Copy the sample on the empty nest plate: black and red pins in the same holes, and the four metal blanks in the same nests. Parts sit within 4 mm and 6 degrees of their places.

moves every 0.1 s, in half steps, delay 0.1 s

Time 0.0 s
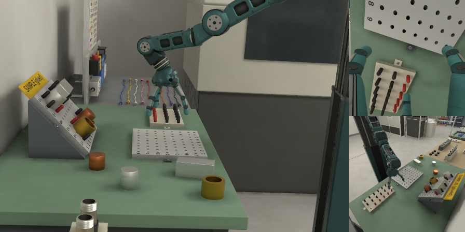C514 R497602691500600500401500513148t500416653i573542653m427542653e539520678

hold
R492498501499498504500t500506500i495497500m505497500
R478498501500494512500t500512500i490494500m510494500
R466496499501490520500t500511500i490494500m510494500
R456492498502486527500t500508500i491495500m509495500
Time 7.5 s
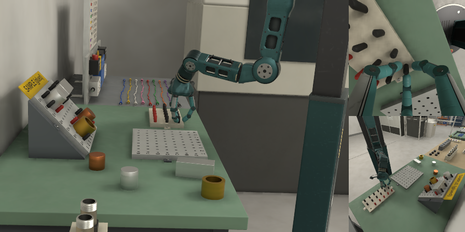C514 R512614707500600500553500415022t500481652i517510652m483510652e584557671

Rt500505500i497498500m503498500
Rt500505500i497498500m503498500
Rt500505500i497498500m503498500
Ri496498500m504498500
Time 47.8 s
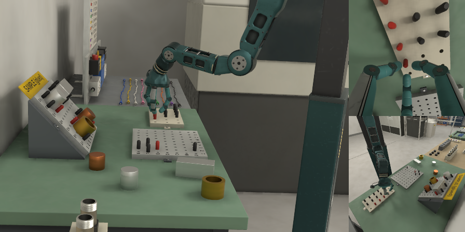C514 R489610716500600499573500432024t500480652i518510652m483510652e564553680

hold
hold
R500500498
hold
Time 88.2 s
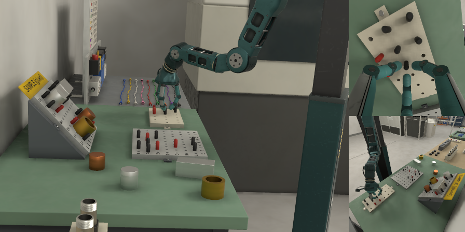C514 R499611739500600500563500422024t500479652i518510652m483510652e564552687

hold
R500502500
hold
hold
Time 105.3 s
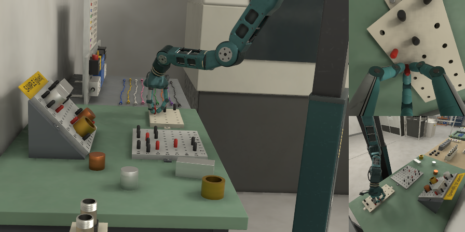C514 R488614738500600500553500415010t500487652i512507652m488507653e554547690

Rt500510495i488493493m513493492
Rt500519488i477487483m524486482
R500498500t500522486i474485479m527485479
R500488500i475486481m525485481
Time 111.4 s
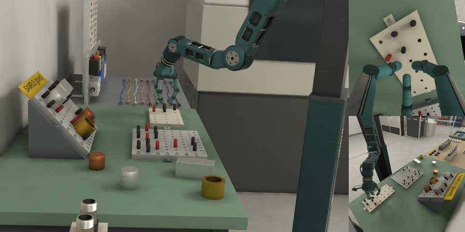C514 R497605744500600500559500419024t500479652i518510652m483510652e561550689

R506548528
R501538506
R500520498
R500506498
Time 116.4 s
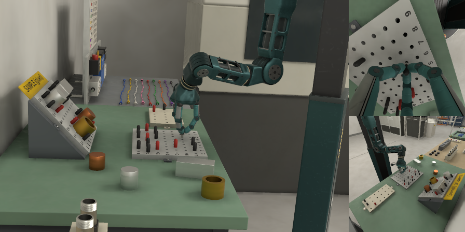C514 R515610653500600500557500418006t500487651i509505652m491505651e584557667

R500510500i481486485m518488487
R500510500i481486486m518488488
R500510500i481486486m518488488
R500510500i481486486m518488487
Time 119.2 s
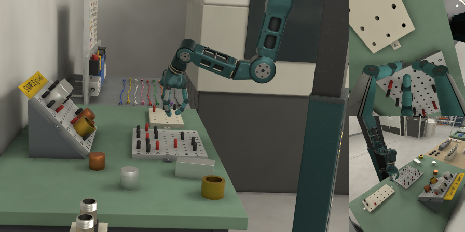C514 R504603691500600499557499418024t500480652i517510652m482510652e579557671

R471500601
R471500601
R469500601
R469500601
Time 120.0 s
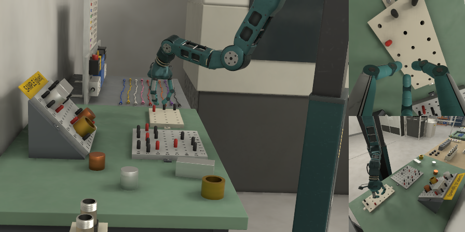C514 R491604736500600499557499418024t500480652i517510652m482510652e557549688

R484544550
R493546523
R497538504
R500522498
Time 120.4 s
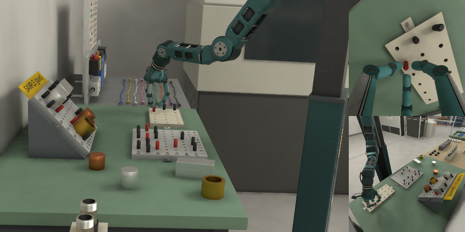C514 R487611748500600500557499418024t500480652i517510652m482510652e551543697

R500506498
hold
hold
Rt500502500i498499500m502499500
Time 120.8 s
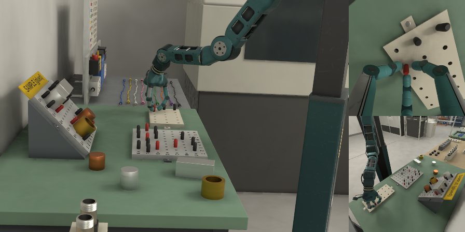C514 R487614748500600500557500418024t500480652i517510652m482510652e550543697

Rt500504500i496498500m503498500
Ri496498500m503498500
Rt500504500i496497500m504498500
Rt500504501i496497500m504498501
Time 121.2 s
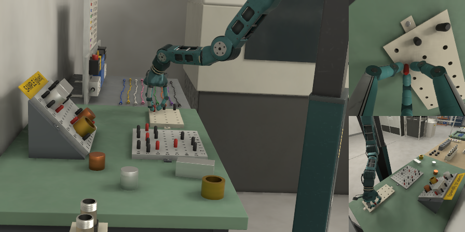C514 R487614748500600500557500418016t500484652i514508653m485509652e550543697

Rt500504501i496497500
Rt500504500m504497500
Rt500508495i489493493m511494493
Rt500515491i481489486m518489487
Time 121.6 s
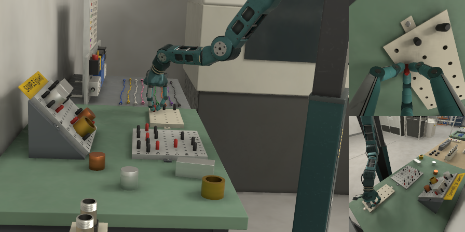C514 R487614748500600500557500418009t500487653i511506653m489506653e550543697

R500490500t500513492i483490488m516491489
R500474500t500512493m514492490
R501452496t500513492i482490488m516491489
R506438487t500514492m517490488
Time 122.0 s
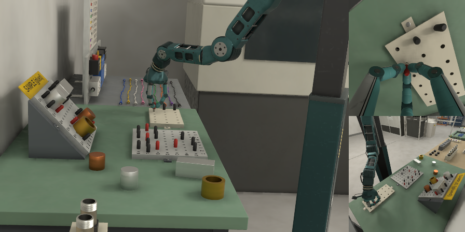C514 R487610748500600500557500418006t500488651i510505652m490506651e551544696

R518446455500498500500t500516491i479487485m520489487
R530464421500496500500t500520488i475485480m524486482
R538482402500494498500t500522486i472483477m527485479
R541496396498492498500t500523486i471483476m528484478
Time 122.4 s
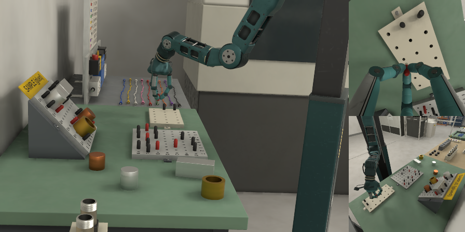C514 R492600736499600501559501419005t500488651i509505651m490506651e558549689

R541502394498492498500
R541502396500494500500t500523485i471483475
R541502398498494500500
R541502398498494498500
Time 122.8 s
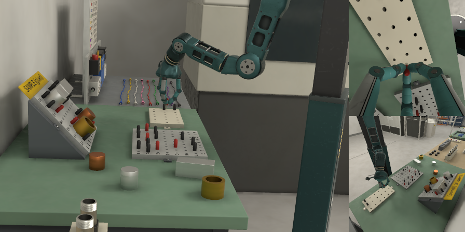C514 R501599713499600501563501422005t500489651i509505651m491505651e571555677

R541502396498494498500
R541502396498494498500
R541502396500492498500
R539502396500492500500
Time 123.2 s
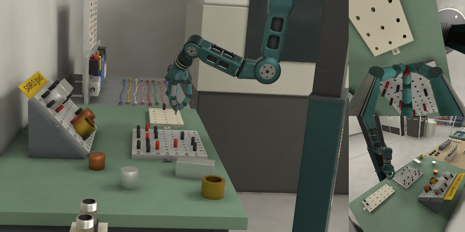C514 R510599690500600501567501426005t500489651i509505651m491505651e584557670

R539502396498494500500
R540504400498494498500i470482474
R535520413498494498500
R527538428
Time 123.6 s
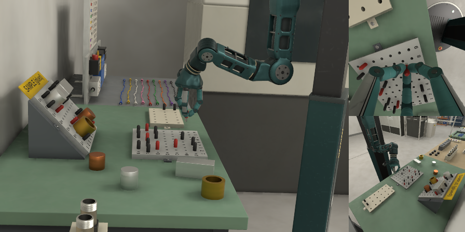C514 R519600668499600501571501429005t500489651i509505651m491505651e593557671

R517544458498498498500
R506540485t500521487i473483478m525485481
R500524498t500519489i476485481m522487484
Rt500516491i479486484m519489487
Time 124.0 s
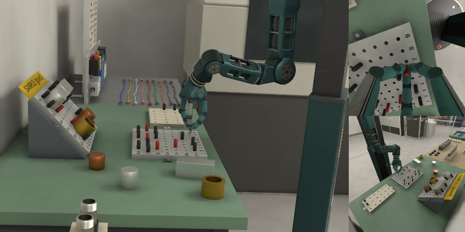C514 R522609661500600501572500430005t500489651i509505651m490505651e596557672

Ri478486484
Ri478486484
R500500500i479486484
R500504502
R500510502
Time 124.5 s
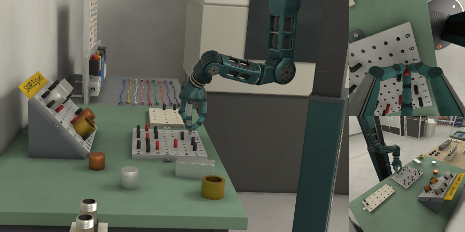C514 R522609661500600500572500430006t500488651i509505651m490506651e596557672

R500512502
R500510500i479486484
R500508500i479486484m519489488
R500508500i479486484
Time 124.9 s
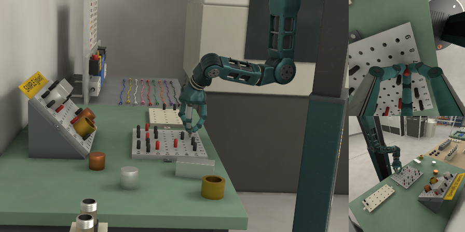C514 R522611661500600500572500430006t500488651i509505651m490506651e596557672

R500510500i479486484
R500510500i479486484m519489487
R500510500i479486484
R500510500t500516491i479486484
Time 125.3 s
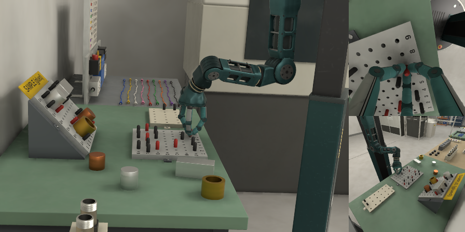C514 R522614661500600500572500430006t500488651i509505651m490506651e596557672

Ri479486484
Ri480486485m518489488
Rt500518489i477485481m521488485
Rt500516491i479486484m518489488
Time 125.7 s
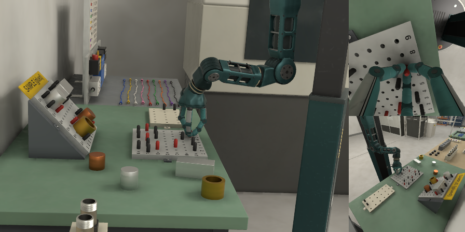C514 R522614661500600500572500430006t500488651i509505651m490506651e596557672

Rt500512493i484489489m514492491
R500500500t500504498i494496497m505497497
Rt500499500i501500500m499500500
R500498500t500499500
R500496500t500499500i501501500m499501500
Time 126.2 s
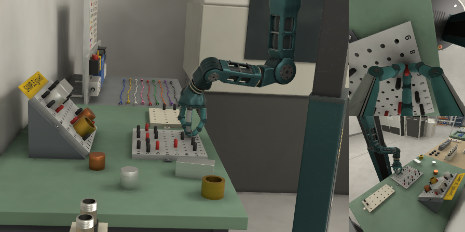C514 R522614661500600500572500430009t500487652i511506652m489506652e596557672

R500494500t500498500i501501500m498501500
R500486502t500495500i505503500m495503500
R499464504t500495500i506503500
R498446514
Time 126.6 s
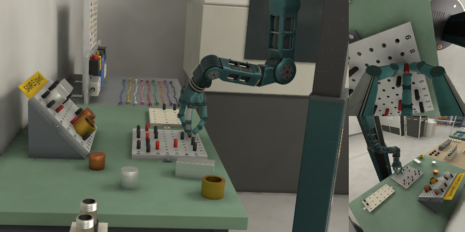C514 R522612661500600500572500430017t500483652i514508652m486508652e596557672

R494454549500504500500t500498501m498501501
R489474586500508500500
R487490603500510500500
R485498605500510500500
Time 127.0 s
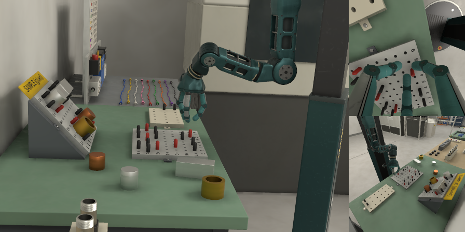C514 R520603674500600500569500427023t500480653i517510652m483510653e597557671

R485500605502510500500
R485500605502510500500
R485500605502510502500
R486500607502510502500
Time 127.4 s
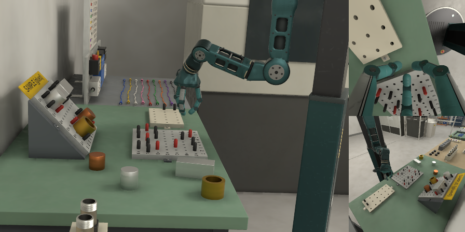C514 R517603697500600499563499422023t500480653i517510652m483510653e592557669

R486500607502508500500
R486500607502508500500
R486500607502510500500
R485500605502510500500
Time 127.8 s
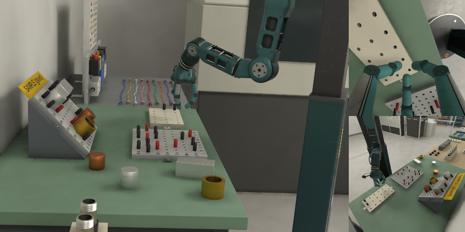C514 R514603721500600499557499418023t500480653i517510652m483510653e582557674

R485500603502510500500
R485500603502510502500
R485500605502510502500
R487504601502510500500
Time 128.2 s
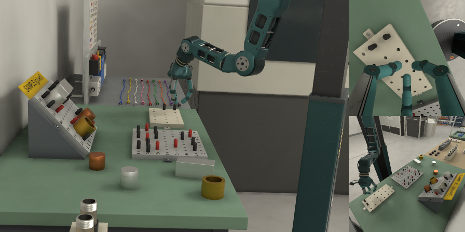C514 R511604744500600499551500414023t500480653i517510652m483510653e571554685

R490524580
R493544553502504500500
R497548525
R499538506
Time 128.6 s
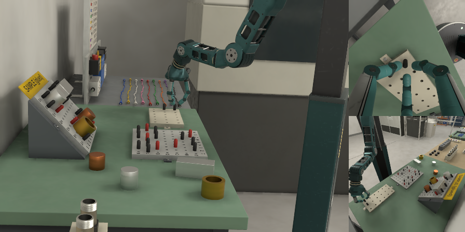C514 R509610760501600499547499412023t500480653i517510652m483510653e563549697

R500522498
hold
hold
hold
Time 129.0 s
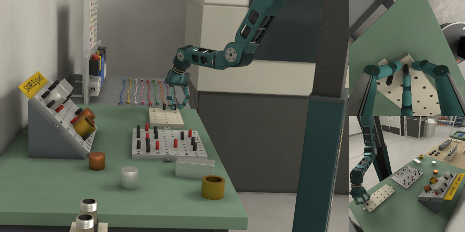C514 R509614760500600500547500412023t500480653i517510652m483510653e563548697

Rt500503500i498499501m503498500
Rt500506500i497498501m505497500
Ri496498500
Rt500506500i495497500m505497500
Rt500505500i495497500m505497500
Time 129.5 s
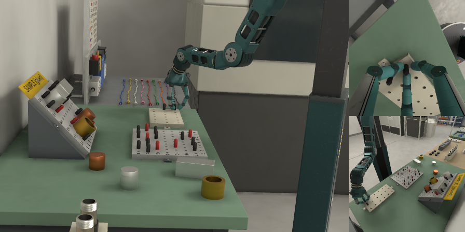C514 R509614760500600500547500412015t500485653i515509653m487508653e563549697

Ri495497500
Rt500506496i493496495m508495495
Rt500511493i487493491m514492490
R500498500t500509495i490494493m512493492
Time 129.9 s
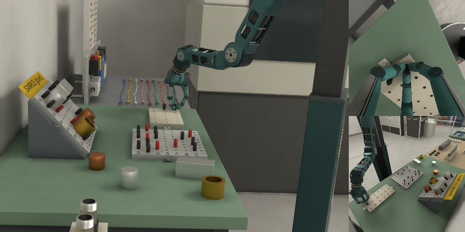C514 R509614760500600500547500412008t500488653i511506653m489506653e563549697

R500488500t500509495
R500474500t500512494i487492492m515491491
R500454498i485491491m516491490
R501440490t500513493i485491490
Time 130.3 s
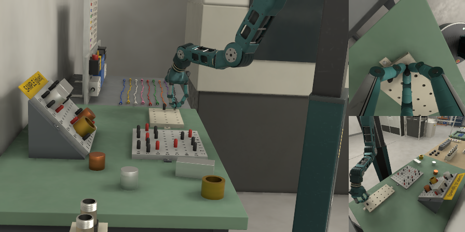C514 R509611760500600500547500412007t500488652i510506652m490506652e563549697

R498448456i484491490m517490489
R498464420t500515492i482490488m519489487
R497480400t500517490i480488486m521487484
R499494395t500518489i479488485m522487483
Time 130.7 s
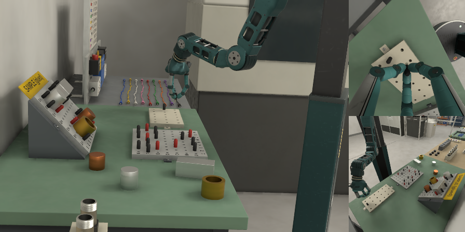C514 R508600751500600501547501412006t500489652i510506651m490506652e566551691

R498500393m522487484
R498502393t500519489i478487484m522487483
R497502396498498500500i477486483m523486482
R497502396t500519488m524486482
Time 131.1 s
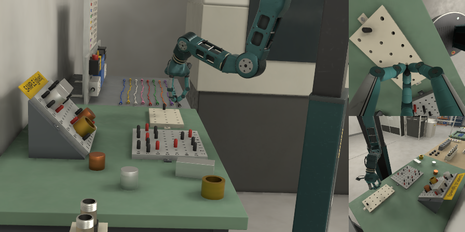C514 R508599727500600501547501412005t500489651i510506651m491505651e573555679

R499500395
R498500393
R497500396
R499502395
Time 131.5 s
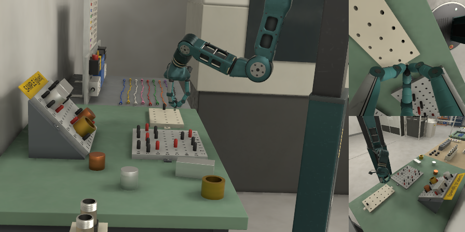C514 R508599704499600501548501412005t500489651i510506651m491505651e579557672

R497500396
R496500394t500520488i476486482m524485481
R496502394498498498500m524485481
R499506397m524485481
